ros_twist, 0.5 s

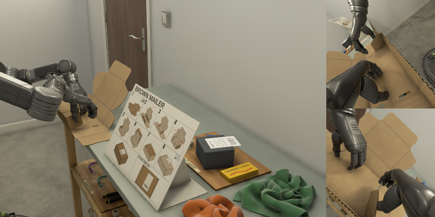R 461 -101 872, 9 2 -100, 97 20 9, 51, tips 14 13 124, 21 79 126, 4 79 125, -12 80 121, -27 82 110. L 471 60 838, 1 -1 -100, -6 100 -1, 50, tips 15 -14 125, 21 -80 126, 4 -79 125, -13 -80 122, -28 -82 109. Base. Camera 50 -1635 1571, 43 81 -39, 88 -47 -1

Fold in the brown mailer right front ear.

right_twist: {linear: {x: -0.044, y: 0.063, z: -0.008}, angular: {x: 0.00, y: 0.00, z: 0.00}}
right_gripper: {position: 0.049}
right_thumb: {thumb_x: 0.000, thumb_y: 0.000, thumb_z: 0.000}
right_index: {index_x: 0.000, index_y: 0.000, index_z: 0.000}
right_middle: {middle_x: 0.000, middle_y: 0.000, middle_z: 0.000}
right_ring: {ring_x: 0.000, ring_y: 0.000, ring_z: 0.000}
right_little: {little_x: 0.000, little_y: 0.000, little_z: 0.000}
left_twist: {linear: {x: 0.001, y: 0.001, z: 0.000}, angular: {x: 0.00, y: 0.00, z: 0.00}}
left_gripper: {position: 0.049}
left_thumb: {thumb_x: 0.001, thumb_y: 0.003, thumb_z: 0.000}
left_index: {index_x: 0.000, index_y: 0.004, index_z: -0.002}
left_middle: {middle_x: 0.000, middle_y: 0.000, middle_z: 0.000}
left_ring: {ring_x: 0.000, ring_y: 0.000, ring_z: 0.000}
left_little: {little_x: 0.000, little_y: 0.000, little_z: 0.000}
cmd_vel: {linear: {x: 0.000, y: 0.000}, angular: {z: 0.000}}
